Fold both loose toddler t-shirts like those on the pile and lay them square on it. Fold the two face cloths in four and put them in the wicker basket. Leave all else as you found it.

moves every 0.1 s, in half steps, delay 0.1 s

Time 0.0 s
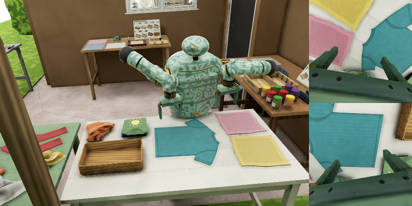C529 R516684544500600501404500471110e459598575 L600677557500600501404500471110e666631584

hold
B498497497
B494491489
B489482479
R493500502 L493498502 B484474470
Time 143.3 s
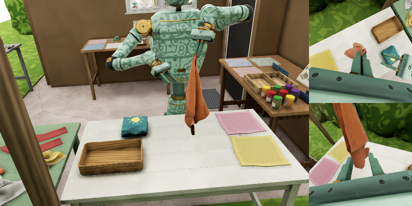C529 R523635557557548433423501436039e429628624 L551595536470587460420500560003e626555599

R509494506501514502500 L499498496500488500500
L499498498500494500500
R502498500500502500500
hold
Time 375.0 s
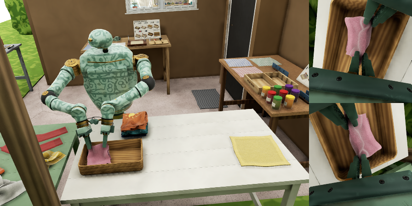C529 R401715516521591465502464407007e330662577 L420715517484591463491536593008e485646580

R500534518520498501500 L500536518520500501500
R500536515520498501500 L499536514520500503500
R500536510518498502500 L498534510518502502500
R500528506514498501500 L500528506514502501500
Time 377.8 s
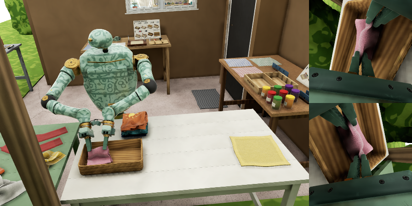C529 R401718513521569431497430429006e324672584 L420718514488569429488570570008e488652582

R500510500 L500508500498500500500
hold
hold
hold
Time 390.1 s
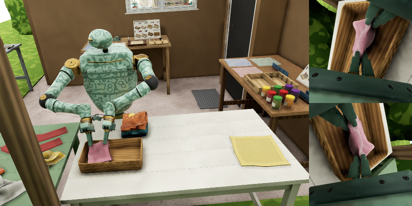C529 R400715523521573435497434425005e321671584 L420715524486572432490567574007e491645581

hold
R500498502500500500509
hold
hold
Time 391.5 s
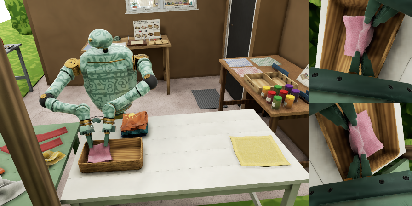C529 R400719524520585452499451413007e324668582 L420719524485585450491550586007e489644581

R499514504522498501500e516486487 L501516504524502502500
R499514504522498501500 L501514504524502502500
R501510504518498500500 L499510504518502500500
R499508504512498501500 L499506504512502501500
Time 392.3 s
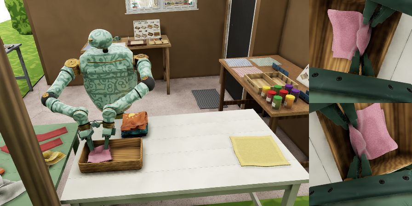C529 R400723525520594473502472404007e328665579 L420723526482594472493528596007e485646580

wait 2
R502498500500500500514 L502498500500500500514
hold
L500498502
hold
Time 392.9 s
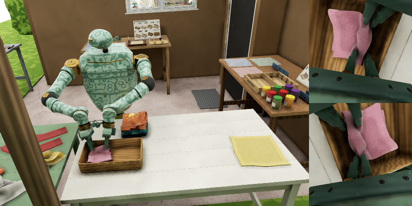C529 R400723525520594473502473404007e329665579 L420723526482594472492528596021e485646580

hold
R500500502 L500500500
hold
hold
R500490502 L499490504500500498500
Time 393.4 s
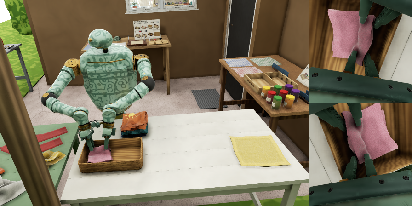C529 R400724525520594473502473404021e329665579 L420724526482594472492527596021e485646580

R499480504 L501480504
R498472508 L500472506
R498468510 L500468510
R499466514 L498468516e506470500
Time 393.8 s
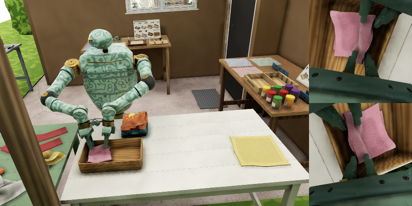C529 R400720526520594473502472404021e328663578 L420720526483594472493527596021e486644580

R500468516500500498500 L498470518
R500470518 L500470518
R500470518 L500470518
R498468516502500500500 L498468516502500499500
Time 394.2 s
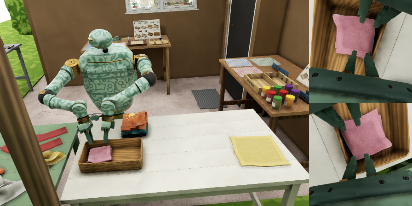C529 R400713529520594473502473404021e325660578 L420713530483594472493527596021e488638580

R499468514 L499468514504500499500
R499466512504498501500 L497466512504500501500
R502466509 L500468510504500501500
R500474506504500501500 L500474508
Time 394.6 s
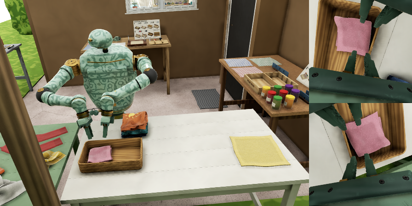C529 R399706532520595475502474403021e323656578 L419706533483595474493525596021e489633581

R501482504 L501480504
R500490502 L500490502
R500496502
hold
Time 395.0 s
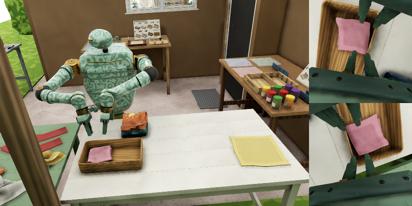C529 R399702533520595477502476403021e323653577 L419702534483595475493524597021e490631581

hold
B500504500
B501515500
L502498500502500500500 B503530499
R508498502500500500500 B504543498
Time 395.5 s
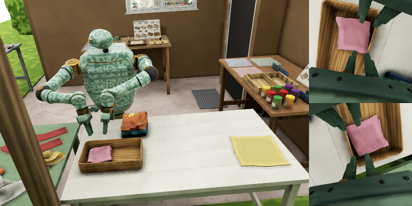C529 R401702533520595477502476403021e326653577 L421702534483595475493524597021e493631581

B504551498
B504554498
B504550498
B504540499
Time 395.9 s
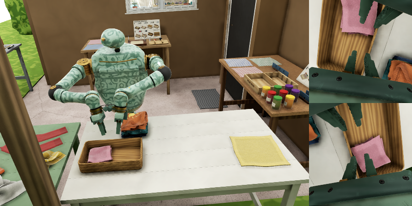C529 R422702533520595477502476403021e346654578 L442702533483595476493523597021e513631581

B503528499
B501513500
L495498503 B502504500
B506502500
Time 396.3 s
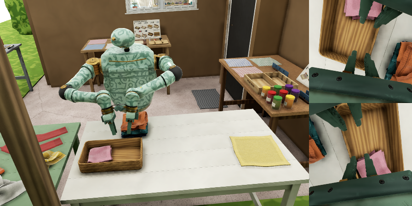C529 R435702532520595477501476403021e359654577 L455702533482595476493523597021e526631580

B511506500
B515509500
R504500499 B518511500
B519511500
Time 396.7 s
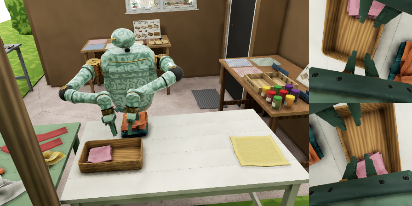C529 R437702528520595477501476403021e361654573 L457702529483595476493524597021e528631576

B519511500
B518510500
B515509500
B511507500
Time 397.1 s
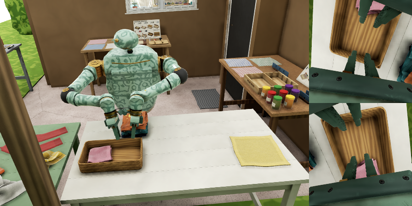C529 R443702520520595477501476403021e367654565 L463702521483595476493523597021e534631568

B507504500
hold
hold
hold
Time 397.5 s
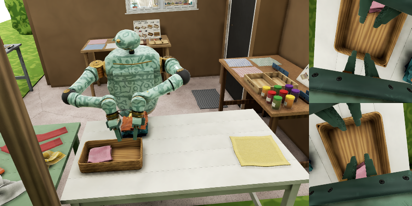C529 R445702517520595477501476403021e369654562 L465702518483595476493523597021e536631565

hold
hold
hold
hold
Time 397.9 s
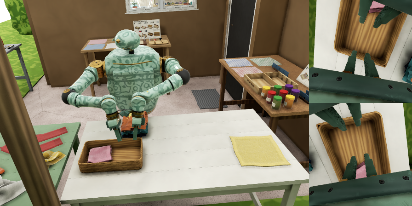C529 R445702517520595477501476403021e369654562 L465702518483595476493523597021e536631565

R489510495503502503532
R476522488509506506500
R466534481512508509500
R461540476514508512500
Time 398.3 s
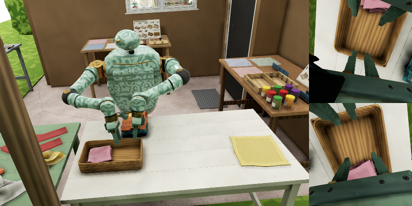C529 R441705515516597480499480402053e369654562 L465702518483595476493524597021e536631565

R461546476514510512500
R462548478512510511500
R464550479512510511500
R470548478510510511500
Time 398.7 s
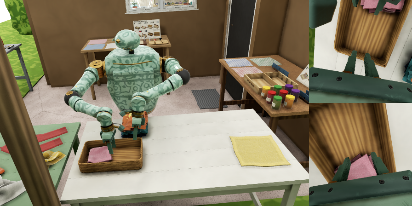C529 R433716510507599489494490401053e372656561 L465702518483595476493524597021e536631565

R477540484508508510500
R486528490504504507500
R493512496
R496502499
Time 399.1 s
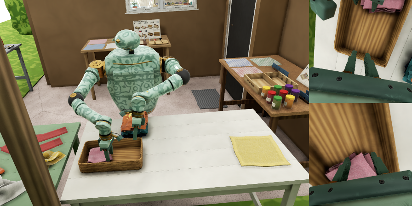C529 R429724506500600495489495401053e378659561 L465702518483595476493524597021e536631565

hold
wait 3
R502498500
hold
hold
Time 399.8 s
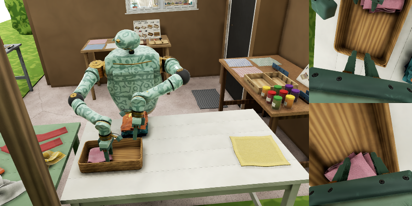C529 R428724506500600494489494401053e378659561 L465702518483595476493523597021e536631565

hold
R507504498500504500500
R512510493502508500500
R514514493502508500500
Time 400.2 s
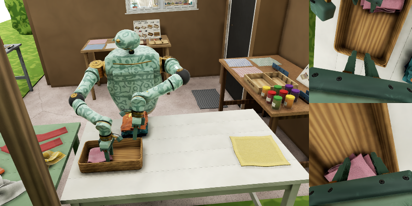C529 R429725505500600495487495401053e379660560 L465702518483595476493524597021e536631565

R510514494500508500500
R505516497500506500500
R498518500500504500500
R494514500
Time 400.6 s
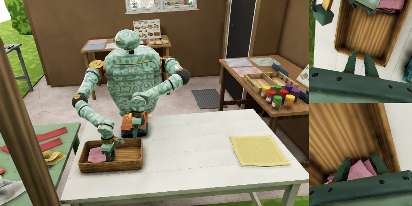C529 R431728504500600496482496402053e383661560 L465702518483595476493524597021e536631565

R491508502
R493504502
hold
hold
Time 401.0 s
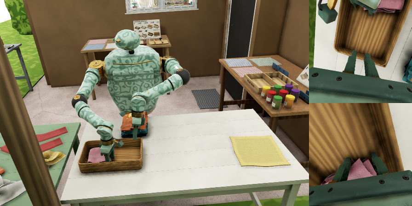C529 R430730504500600495482495402053e383662560 L465702518483595476493523597021e536631565

hold
R500500502
R500502502
hold
R500502500
R500502500
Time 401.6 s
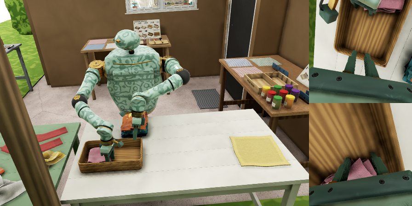C529 R430731504500600495482495402053e383663560 L465702518483595476493523597021e536631565

R500502500
hold
R500502502
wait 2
R498502500500500500487
hold
